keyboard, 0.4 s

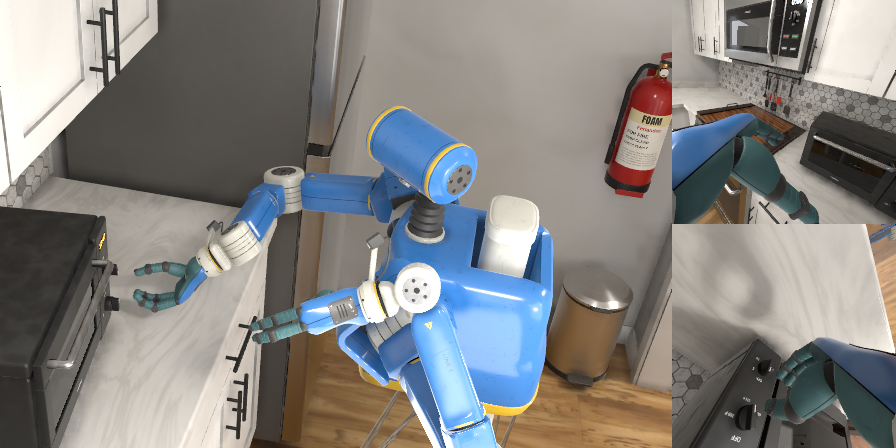R -296 1112 1438, -99 -4 -12, -1 98 -21, 32, tips 16 23 124, 21 70 125, 4 71 125. L 2 878 1079, -63 60 49, 66 8 75, 96, tips 15 12 123, 21 -106 124, 4 -106 125. Base. Camera 2170, 5 54 84, 100 -10 0

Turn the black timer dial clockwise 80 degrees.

R> d1 f24 i32 l1
